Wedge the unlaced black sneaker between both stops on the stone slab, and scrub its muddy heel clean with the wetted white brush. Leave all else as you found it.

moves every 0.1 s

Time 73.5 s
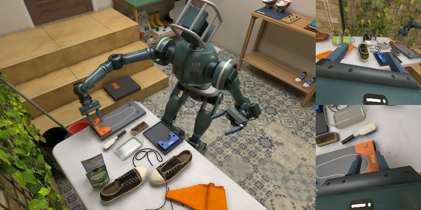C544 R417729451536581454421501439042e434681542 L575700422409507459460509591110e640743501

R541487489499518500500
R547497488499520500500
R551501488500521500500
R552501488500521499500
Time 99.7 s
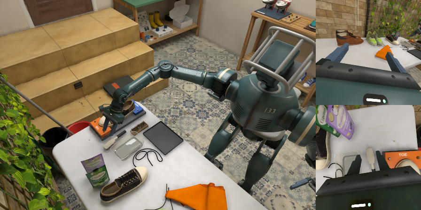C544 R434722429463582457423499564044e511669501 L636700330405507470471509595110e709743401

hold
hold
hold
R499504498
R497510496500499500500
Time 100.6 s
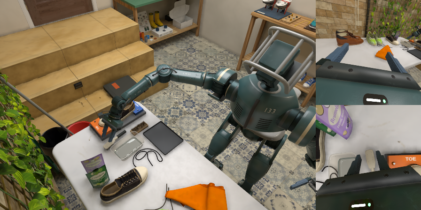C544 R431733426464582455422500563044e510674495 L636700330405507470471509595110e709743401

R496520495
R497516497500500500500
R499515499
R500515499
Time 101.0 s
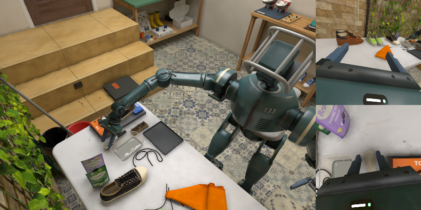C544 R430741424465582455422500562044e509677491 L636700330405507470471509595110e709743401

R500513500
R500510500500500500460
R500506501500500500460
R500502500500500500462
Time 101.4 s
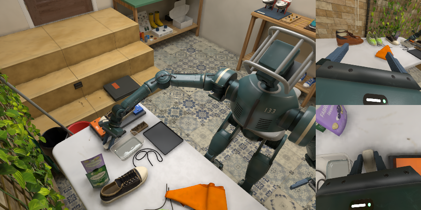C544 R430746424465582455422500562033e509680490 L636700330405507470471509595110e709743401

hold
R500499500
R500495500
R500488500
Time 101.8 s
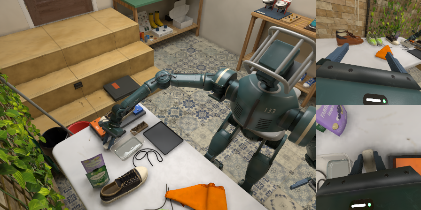C544 R430745424465582455422500562032e509679490 L636700330405507470471509595110e709743401

R500478500
R501471500
R508466497502501498500
R517467492506502495500e501476498
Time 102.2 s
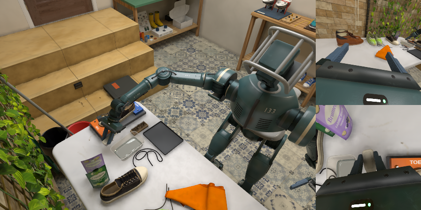C544 R431733423465583456422500563032e509674493 L636700330405507470471510595110e709743401

R529480487510504491500
R538495483513505488500
R537503484513505488500
R532503486511505490500
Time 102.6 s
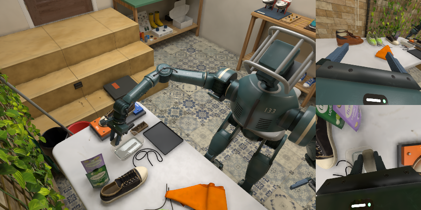C544 R445728417476593473427501568032e509666487 L636700330405507470471509595110e708743401

R523502490508504493500
R515501493505502496500
R507501497
hold
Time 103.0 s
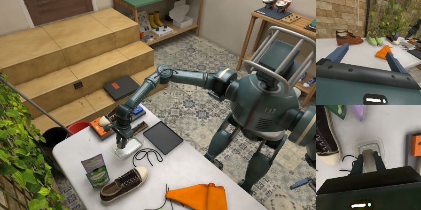C544 R453729414482597482429500571032e509664482 L636700330405507470471509595110e708743401

R500500501500500499500
hold
hold
R500505499
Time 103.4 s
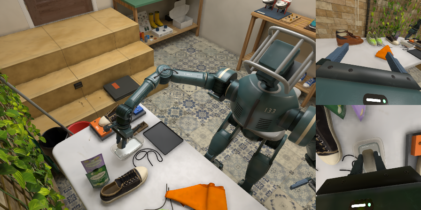C544 R453729414483597482429501571032e509664482 L636700330405507470471509595110e708743401

R500512499
R500520499500500501500
R499524499
R499523500
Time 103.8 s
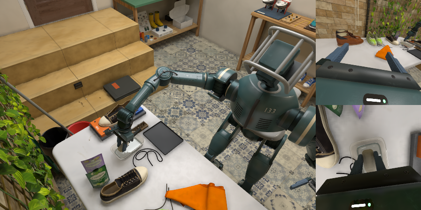C544 R453737414482597482430500571032e508667481 L636700330405507470471509595110e708743401

R500518500
R500514500
R500511499
R499506498
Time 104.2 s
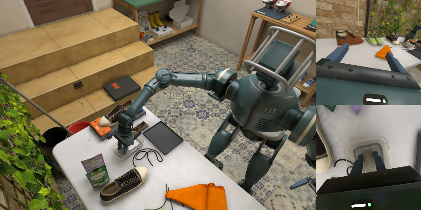C544 R452744414482597482429500571032e508670480 L636700330405507470471509595110e708743401

R498501498
R500501500
R502500502
R502495502
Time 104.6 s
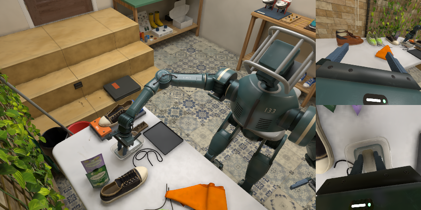C544 R452744413482597482429500571032e508670480 L636700330405507470471509595110e708743401

R500487501
R500474500
R501465502500501499500e502484504
R503460510497506496500e504482515
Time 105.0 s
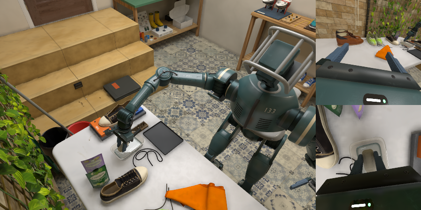C544 R453734414482597482430500571032e509666482 L636700330405507470471509595110e708743401

R506461521492512492500
R510470534487518487500
R512481544484523484500
R512486547483526482500
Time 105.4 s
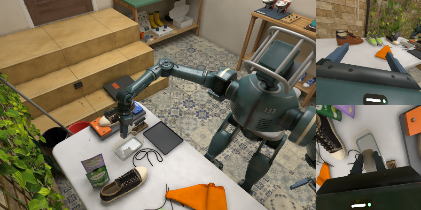C544 R456720428492595468453524585032e512665500 L636700330405507470471509595110e708743401

R512486548483527481500
R512487548483526481500
R511488548483526481500
R510490548484527480500
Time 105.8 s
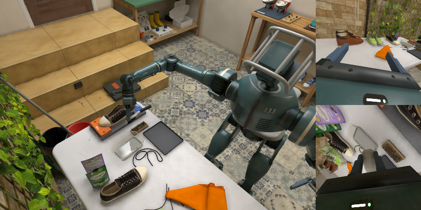C544 R462714449500584445500555584032e522673524 L636700330405507470471509595110e708743401

R508492548485528480500
R506495548486528479500
R504499548487528478500e527523524
R502503548489528477500e525522519
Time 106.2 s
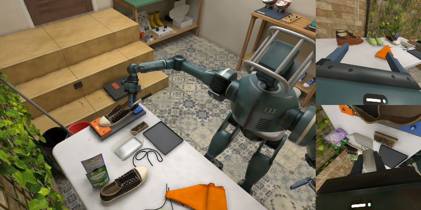C544 R465712471497570429552562559032e536684538 L636700330405507470471509595110e708743401

R500506547490527476500e521518514
R498510546491527475500
R497512545491527474500
R496514545492526474500
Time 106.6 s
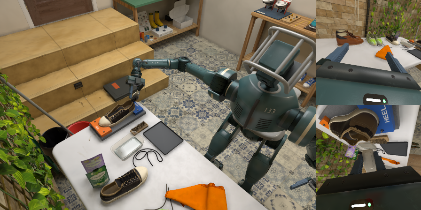C544 R464715491490561421589540520032e544690543 L636700330405507470471509595110e709743401

R496516544493526474500
R495518541493525474500e506504502
R494520535493524476500
R494523513496515485500
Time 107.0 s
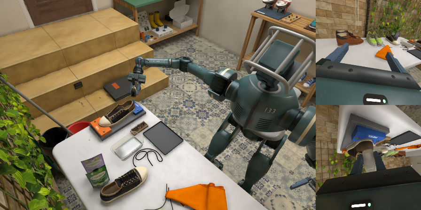C544 R462723509482557420598503480032e547691544 L636700330405507470471510595110e709743401

R494524491499506494500
R494516482
R496508485
hold
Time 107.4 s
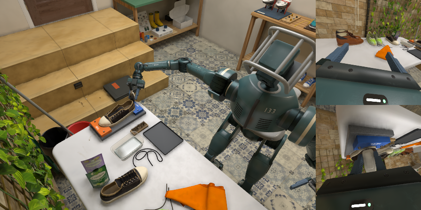C544 R460731504481557420597497475032e545691543 L636700330405507470471509595110e709743401

R500501498
hold
hold
R493500499
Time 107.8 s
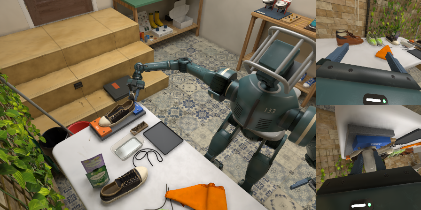C544 R460731504481557420597498475032e545691543 L636700330405507470471509595110e709743401

R482500497499500499500
R486499495
R506498493500501500500
R521498491
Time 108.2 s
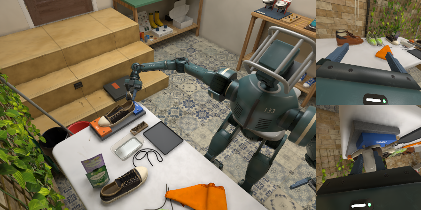C544 R457731503481558420597496474032e542690542 L636700330405507470471510595110e708743401

R527499491
R516499494499500499500
R495499500
R479500504499500499500
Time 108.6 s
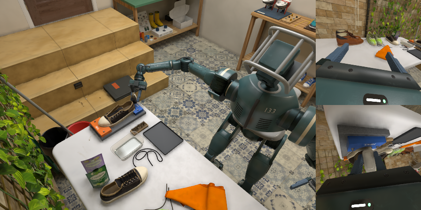C544 R462731501481557420596495474032e547691545 L636700330405507470471509595110e709743401

R472500504
R484499502500501500500
R506499497500502500500
R522499493
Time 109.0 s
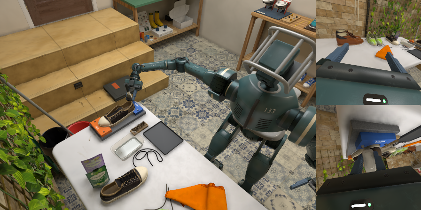C544 R457731502480558421596494472032e542689542 L636700330405507470471509595110e709743401

R527499491
R514499494
R493499500499500499500
R478500505499501499500
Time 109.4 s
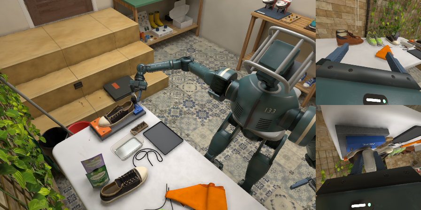C544 R463731501481557420596493472032e548690545 L636700330405507470471509595110e709743401

R471500505
R483500502499502500500
R506500499
R521499494500501500500
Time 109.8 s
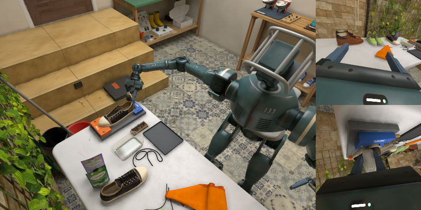C544 R457731502480557420595492470032e543689543 L636700330405507470471509595110e708743401

R526499491500501500500
hold
R493500501499500499500
R478501506
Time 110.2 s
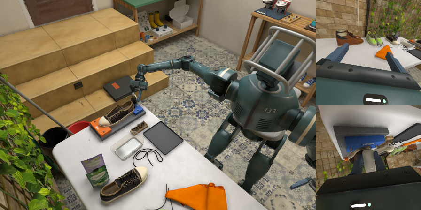C544 R464731500479557421595492469032e549689546 L636700330405507470471509595110e709743401

R472500505500501500500
R483500502500502500500
R506499498
R521500493
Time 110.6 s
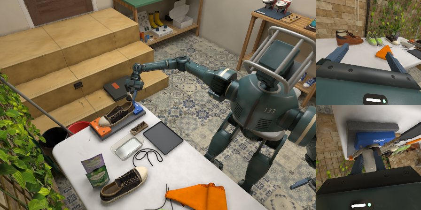C544 R458731502479557421594491468032e544688543 L636700330405507470471509595110e708743401

R526500490499501500500
R514499494499501499500
R493499501
R478500506500500499500
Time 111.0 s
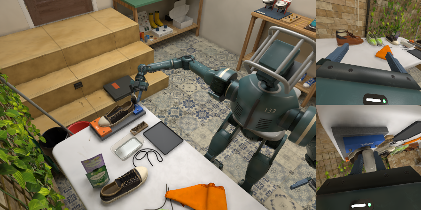C544 R464731499478557421594490467032e549688546 L636700330405507470471509595110e709743401

R472501506
R482500502499502501500
R506500498
R521499493
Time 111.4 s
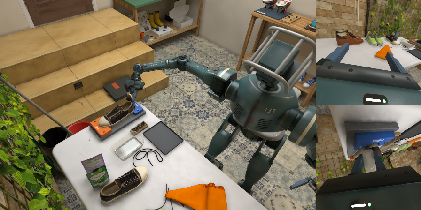C544 R458731501478557421593489466032e544687544 L636700330405507470471509595110e708743401

R525499489500501499500
hold
R494500501499500499500
R479500507
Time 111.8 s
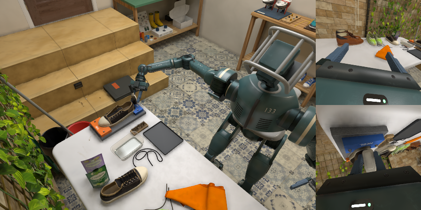C544 R463731500478557421593488465032e550687547 L636700330405507470471509595110e709743401

R473500507499501500500
R485500501
R513500495500501500500
R524500493
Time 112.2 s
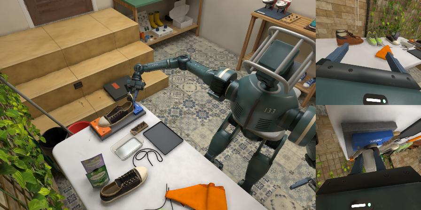C544 R460731501477557421592487464032e546686545 L636700330405507470471509595110e708743401

R514499496
hold
hold
R500500498499500500500
